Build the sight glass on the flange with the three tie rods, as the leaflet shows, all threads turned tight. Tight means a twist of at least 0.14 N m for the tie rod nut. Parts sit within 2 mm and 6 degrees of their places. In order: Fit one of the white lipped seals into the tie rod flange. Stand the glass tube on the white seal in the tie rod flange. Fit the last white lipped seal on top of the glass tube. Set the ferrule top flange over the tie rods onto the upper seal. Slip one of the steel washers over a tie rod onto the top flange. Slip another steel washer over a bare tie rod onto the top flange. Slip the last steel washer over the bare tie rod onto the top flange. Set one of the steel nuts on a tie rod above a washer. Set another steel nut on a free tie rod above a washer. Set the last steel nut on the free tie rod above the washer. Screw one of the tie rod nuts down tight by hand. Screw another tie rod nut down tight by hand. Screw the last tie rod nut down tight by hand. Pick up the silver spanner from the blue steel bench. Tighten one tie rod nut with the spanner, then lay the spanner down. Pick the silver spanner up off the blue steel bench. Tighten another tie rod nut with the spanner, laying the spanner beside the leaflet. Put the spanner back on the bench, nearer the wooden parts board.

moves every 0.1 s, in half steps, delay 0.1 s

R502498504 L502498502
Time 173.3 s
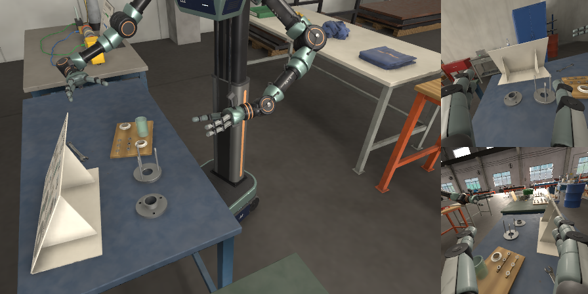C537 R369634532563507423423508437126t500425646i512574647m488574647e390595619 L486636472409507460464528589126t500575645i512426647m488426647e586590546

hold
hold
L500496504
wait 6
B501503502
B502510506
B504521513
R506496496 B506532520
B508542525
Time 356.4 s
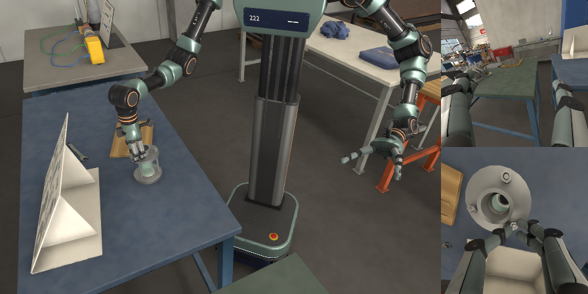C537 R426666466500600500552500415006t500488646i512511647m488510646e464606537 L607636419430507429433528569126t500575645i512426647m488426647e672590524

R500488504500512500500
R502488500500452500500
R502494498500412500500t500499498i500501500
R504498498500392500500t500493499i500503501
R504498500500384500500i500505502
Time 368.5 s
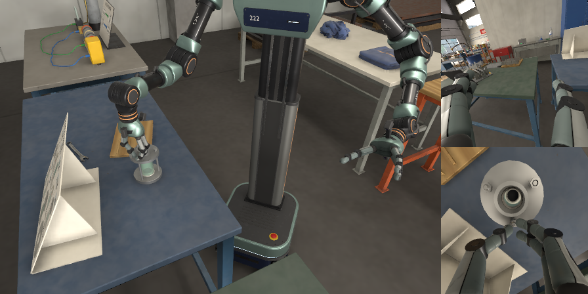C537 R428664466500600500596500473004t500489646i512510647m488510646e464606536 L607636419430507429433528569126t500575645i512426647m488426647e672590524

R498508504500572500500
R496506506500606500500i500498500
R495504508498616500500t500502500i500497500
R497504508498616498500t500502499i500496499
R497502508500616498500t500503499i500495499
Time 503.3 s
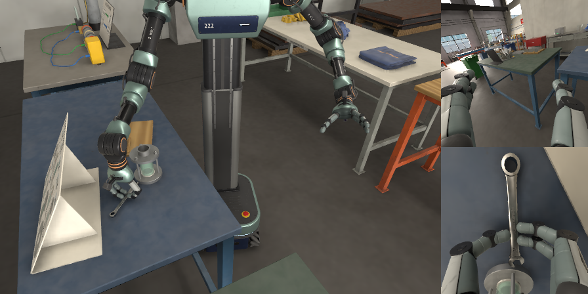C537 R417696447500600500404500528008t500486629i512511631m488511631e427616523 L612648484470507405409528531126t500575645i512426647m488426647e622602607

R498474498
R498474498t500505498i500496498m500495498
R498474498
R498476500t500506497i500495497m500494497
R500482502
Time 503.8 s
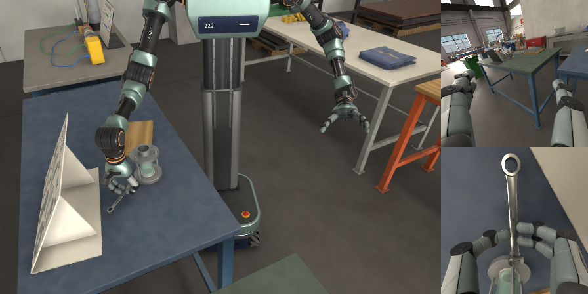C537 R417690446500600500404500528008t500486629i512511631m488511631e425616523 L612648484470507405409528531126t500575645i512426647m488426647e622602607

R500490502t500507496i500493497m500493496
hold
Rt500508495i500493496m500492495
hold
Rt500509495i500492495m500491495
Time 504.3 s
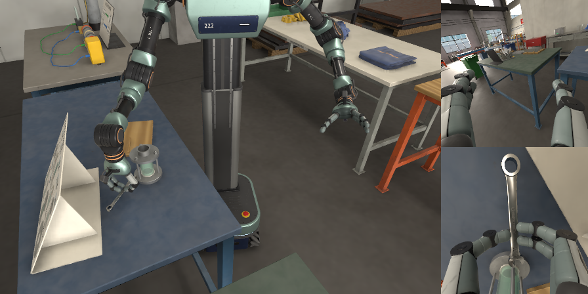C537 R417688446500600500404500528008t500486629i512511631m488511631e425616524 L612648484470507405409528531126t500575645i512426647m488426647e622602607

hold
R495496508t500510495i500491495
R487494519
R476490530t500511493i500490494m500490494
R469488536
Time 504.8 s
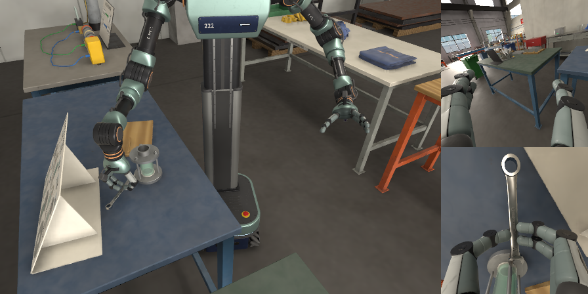C537 R416687447500600500404500528007t500487630i512511631m488511631e423616526 L612648484470507405409528531126t500575645i512426647m488426647e622602607

R465488544t500512492i500489493m500489493
R458486553
R456484557
R454486561t500513492i500488493m500487493
R454486563
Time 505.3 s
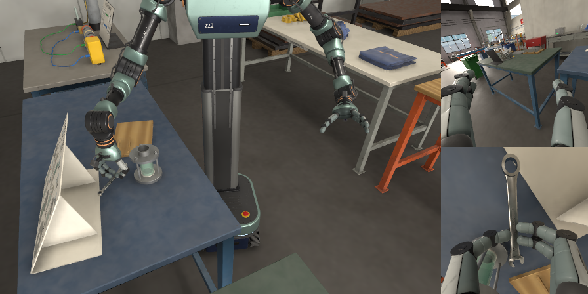C537 R405684461500600500404500528007t500487630i512511631m488511631e412617538 L612648484470507405409528531126t500575645i512426647m488426647e622602607

R455488565t500514491i500487492m500487492
R461492568500496500500
R473498570500492500500t500515490m500486491
R487506567500482498500i500486491m500485490
R498516564500464498500
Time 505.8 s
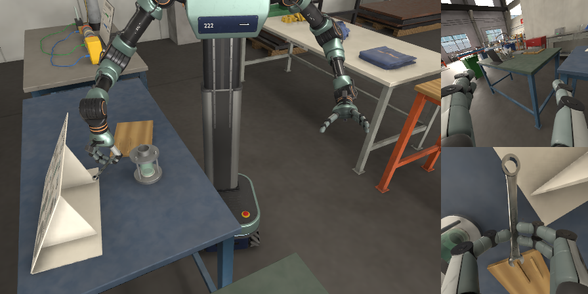C537 R395682478500600500403500523007t500487630i512511631m488511632e395611555 L612648484470507405409528531126t500575645i512426647m488426647e622602607

R498518554500448500500t500516489i500485490
R491516545500438500500
R482512535500434500500t500517488m500484489
R480508529500426500500
R480506525500424500500t500518487i500484489m500483488
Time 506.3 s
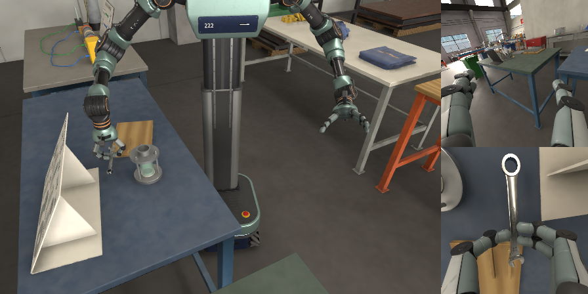C537 R393687491500600500404500471007t500487630i512511631m488511632e388605566 L612648484470507405409528531126t500575645i512426647m488426647e622602607

R482504523500422500500
R481504521500424500500
R481504521500422500500
R481502519500422500500
R483502517500422500500
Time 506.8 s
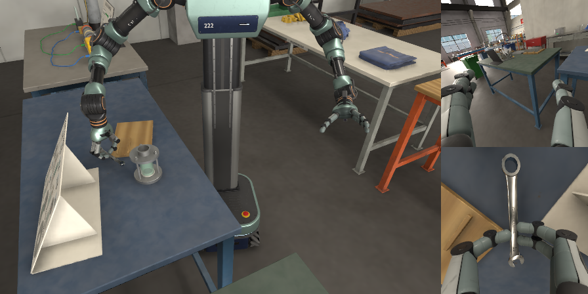C537 R388689496500600500447500415007t500487630i512511631m488511632e383599569 L612648484470507405409528531126t500575645i512426647m488426647e622602607

R483502515500420500500
R485502513498418500500
R485500513498418500500
R485500513498418500500
R485500513498420500500
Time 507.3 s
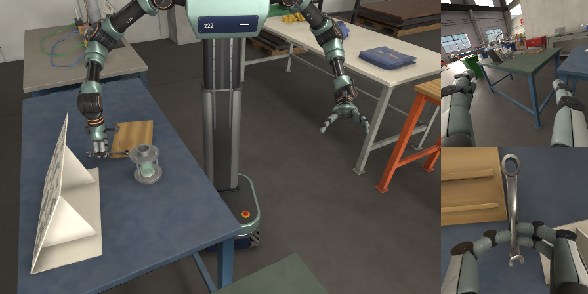C537 R383689499501600499519499402007t500487630i512511631m488511632e380595570 L612648484470507405409528531126t500575645i512426647m488426647e622602607

R483502511498420500500
R483502511498420498500i500483488m500482487
R483500511498418498500
R483500511496420496500
R481502513498420496500
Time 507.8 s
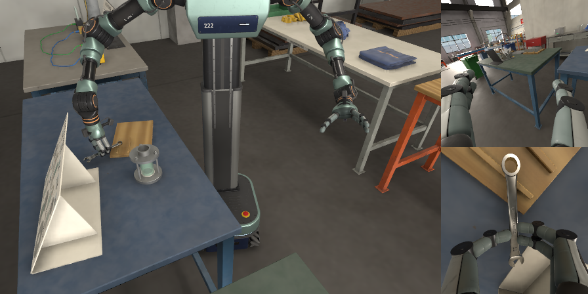C537 R379690502503600498580496441007t500487630i512511631m488511631e378590571 L612648484470507405409528531126t500575645i512426647m488426647e622602607

R477502514498422496500
R475502514498422496500
R471502516500426494500
R465504516500430494500
R459504515502432494500
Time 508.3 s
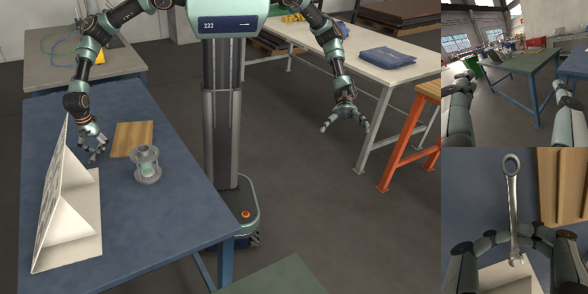C537 R372691506509600502599491507007t500487630i512511631m488511631e376588570 L612648484470507405409528531126t500575645i512426647m488426647e622602607

R455506517502434494500
R451506515502440494500
R445506512502446496500
R445504510502454498500
R451506509502466500500
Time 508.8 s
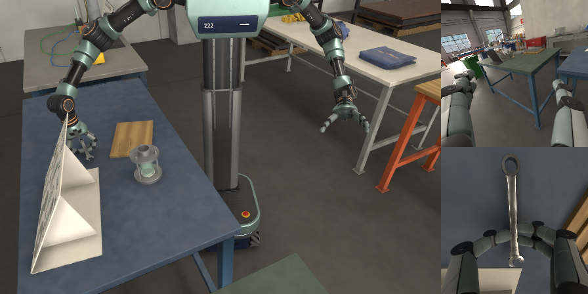C537 R360693509511599509583486554007t500487630i512511631m488511631e379592566 L612648484470507405409528531126t500575645i512426647m488426647e622602607

R457504509502476500500
R463504508502484500500
R474506506500492500500
R488508503
R498510502
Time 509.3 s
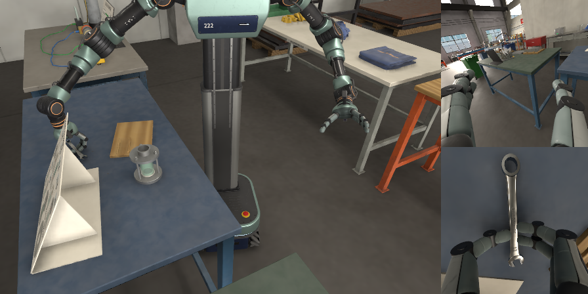C537 R349695511510599512570484570007t500487630i512511631m488511631e381596560 L612648484470507405409528531126t500575645i512426647m488426647e622602607

R502512500
R502508502
hold
hold
hold
R500500502t500514492i500487492m500486491
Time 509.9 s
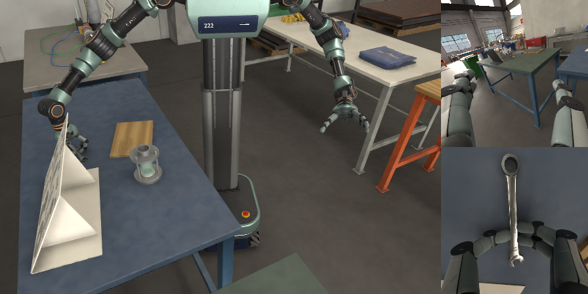C537 R349698511510599512570484570007t500487630i512511631m488511631e383598559 L612648484470507405409528531126t500575645i512426647m488426647e622602607

Rt500505497i500495497m500495497
Rt500499500i500501500m500501500
Rt500498500i500502500m500502500
Rt500496500i500504500m500504500
Rt500495500i500505500m500505500
Rt500487502i500511500m500511500
Rt500487502m500509499
Rt500487502
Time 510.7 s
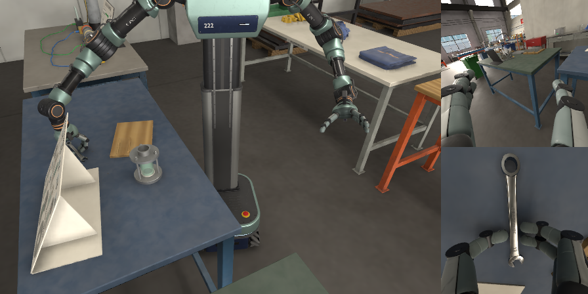C537 R349698511510599512570484570018t500482629i512517631m488516631e383598559 L612648484470507405409528531126t500575645i512426647m488426647e622602607

hold
Rt500493501i500501499
Rt500496501
R498500500
R498486500t500498501
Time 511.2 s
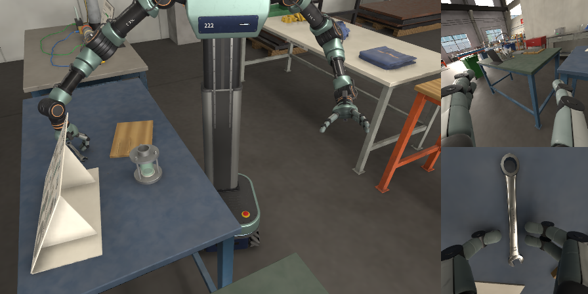C537 R349697511510599512570485570035t500471629i512523630m488523631e383598559 L612648484470507405409528531126t500575645i512426647m488426647e622602607

R498470500t500499502
R496454502t500504500
R496442504498500500500t500506500
R500434504
R506436502500500500500
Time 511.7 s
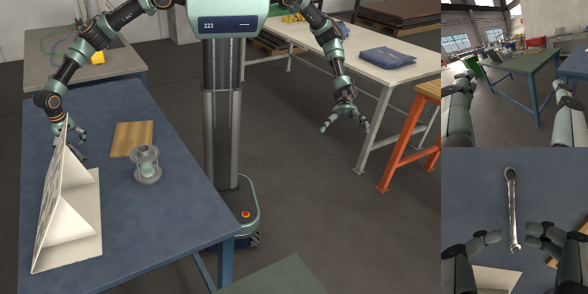C537 R348689511509599511570485570033t500473630i512523630m488523631e377590563 L612648484470507405409528531126t500575645i512426647m488426647e622602607

R506460500502500498500
hold
hold
R500498502
hold
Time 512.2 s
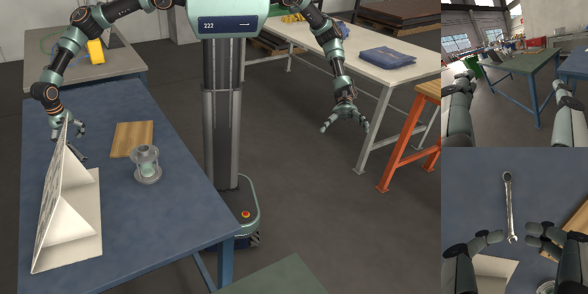C537 R349680511510599512570484570031t500476630i512523630m488523631e372579563 L612648484470507405409528531126t500575645i512426647m488426647e622602607

hold
hold
hold
hold
hold
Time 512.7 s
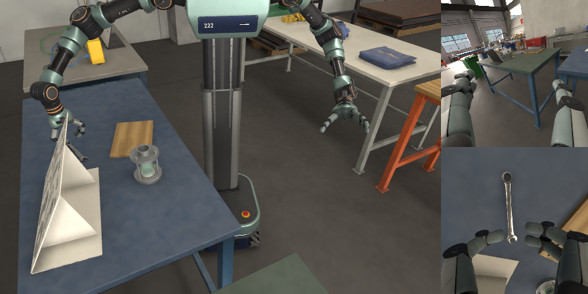C537 R349680511510599512570484570031t500476630i512523630m488523631e372578563 L612648484470507405409528531126t500575645i512426647m488426647e622602607

hold
hold
hold
hold
hold
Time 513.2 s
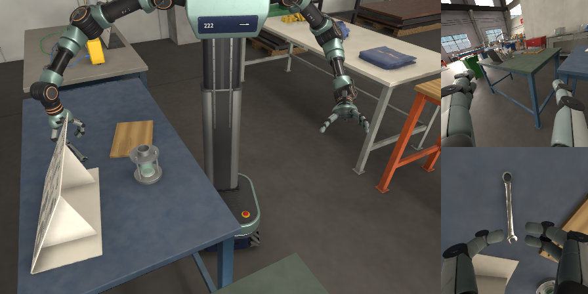C537 R349680511510599512570484570031t500476630i512523630m488523631e372579563 L612648484470507405409528531126t500575645i512426647m488426647e622602607

done
